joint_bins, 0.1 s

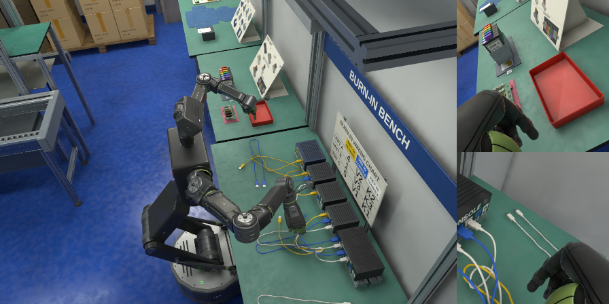R joints 125 65 -130 118 -111 100 -38, 425 -403 169, 16 0 -99, -1 -100 0, 12, tips 15 28 124, 15 66 126, 6 43 74, -10 40 66, -21 39 60. L joints 113 66 -114 118 -114 106 -40, 430 402 172, 17 1 -99, 0 -100 -1, 11, tips 15 -28 125, 15 -66 125, 6 -43 74, -10 -40 66, -21 -39 60. Torso joints 386. Base. Camera 52 -1185 1498, 9 71 -70, 98 -20 -8

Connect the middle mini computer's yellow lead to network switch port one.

128 128 128 128 128 128 128 30 128 128 128 128 128 128 128 128 128 128 128 128 128 128 128 128 128 128 128 128 128 128 30 128 128 128 128 128 128 128 128 128 128 128 128 128 128 128 128 126 108 131
